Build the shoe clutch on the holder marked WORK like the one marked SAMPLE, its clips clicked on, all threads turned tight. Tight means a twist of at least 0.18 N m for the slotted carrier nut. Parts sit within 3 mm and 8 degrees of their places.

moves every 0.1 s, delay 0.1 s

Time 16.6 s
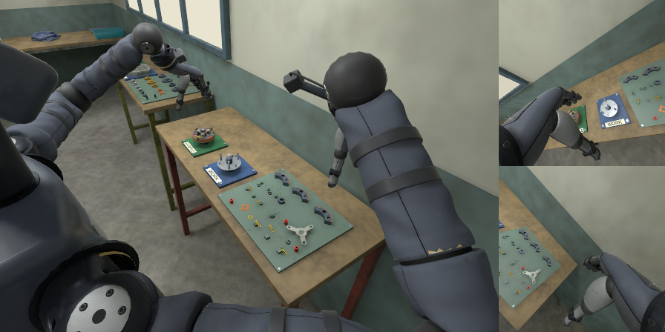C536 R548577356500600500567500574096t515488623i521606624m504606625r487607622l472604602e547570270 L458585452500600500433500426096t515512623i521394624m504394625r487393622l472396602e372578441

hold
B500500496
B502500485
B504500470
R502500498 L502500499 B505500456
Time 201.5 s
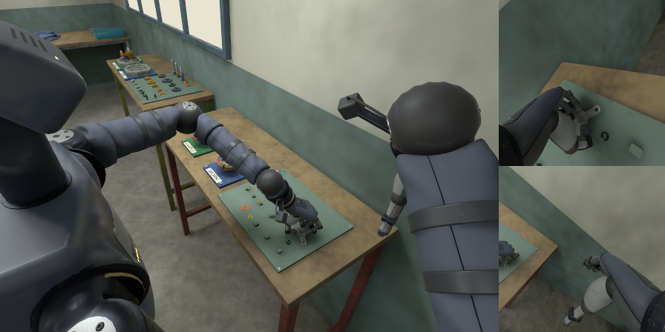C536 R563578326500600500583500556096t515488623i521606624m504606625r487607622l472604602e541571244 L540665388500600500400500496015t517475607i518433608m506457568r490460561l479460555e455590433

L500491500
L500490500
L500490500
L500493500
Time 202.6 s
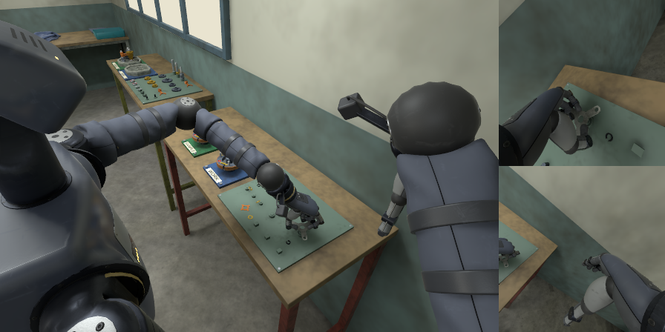C536 R563578326500600500583500556096t515488623i521606624m504606625r487607622l472604602e540571244 L540660388500600500400500496016t517475607i518433608m506456568r490459560l479460555e454587434

L491480512
L482480524e476484518
L473488536e466487523
L468491544e457489524
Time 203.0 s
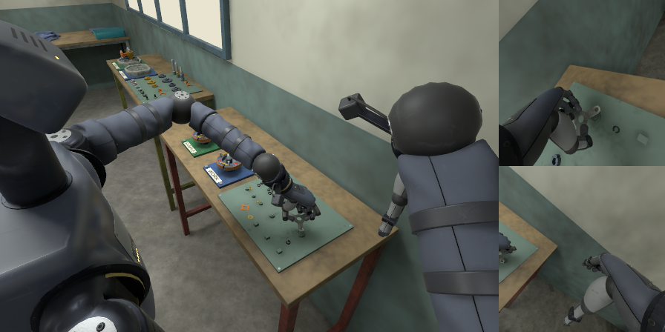C536 R563578326500600500583500556096t515488623i521606624m504606625r487607622l472604602e540571243 L535653396500600500400500496016t517475607i518433608m506456568r490459560l479460555e444581441

Re500500501 L466492547e453491523
L466492548e453492519
L466492547e453493515
L467491547e452494512
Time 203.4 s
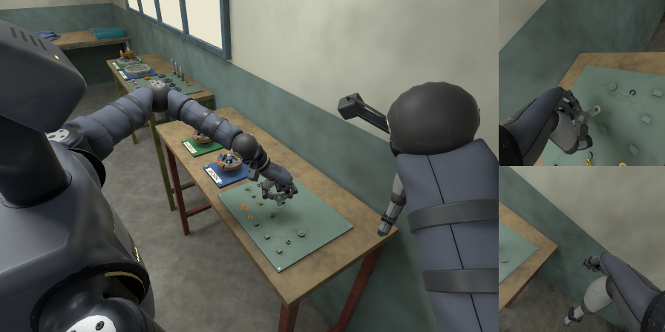C536 R563577326500600500583500556096t515488623i521606624m504606625r487607622l472604602e540571243 L520650416500600500400500496016t517475607i518433608m506456568r490459560l479460555e423578449

L466492546500499500500e454495508
L467491547
L466492547
L466492547
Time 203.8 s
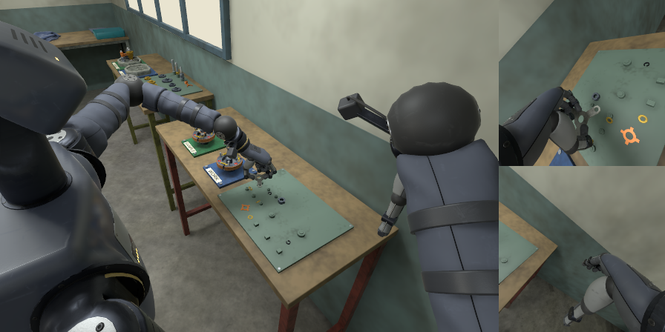C536 R563578326500600500583500556096t515488623i521606624m504606625r487607622l472604602e540571244 L505646436500600500400500495016t517475607i518433608m506456568r490459560l479460555e402577452

L466493547
L467495547e468502497
L468497545e473502496
L472499540e478503496
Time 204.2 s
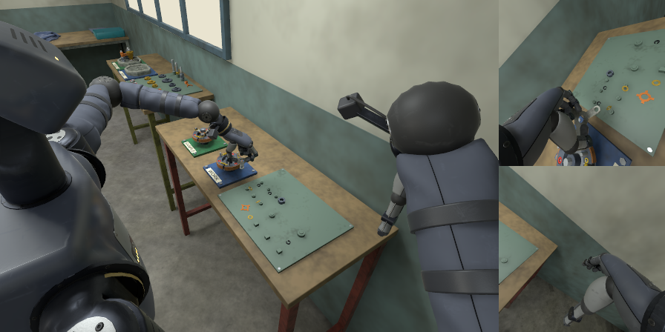C536 R563577326500600500583500556096t515488623i521606624m504606625r487607622l472604602e540571243 L492644454500600500400500495016t517475607i518433608m506456568r490459560l479460555e390578451

L476503533500499501500e485505497
L484508522e491503498
L491513512
L497510505
